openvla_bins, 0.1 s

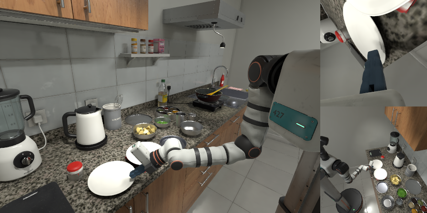R -114 284 664, -79 57 21, 61 75 26, 0. Camera 543, 3 -94 -34

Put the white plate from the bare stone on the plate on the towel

137 124 129 128 129 129 106
